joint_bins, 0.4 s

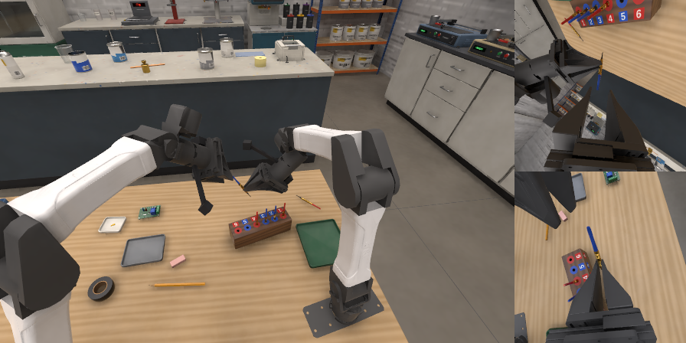R joints 1 14 100 60 49 103, 416 -151 991, 6 65 -75, 99 -15 -5, 6. L joints 42 24 68 42 78 28, 403 -89 1054, 37 -63 -68, 43 77 -47, 29. Camera -80 -26 1503, 72 -23 -66, -31 -95 0

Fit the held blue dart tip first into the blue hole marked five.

128 128 128 126 127 129 2 130 136 126 119 129 130 99
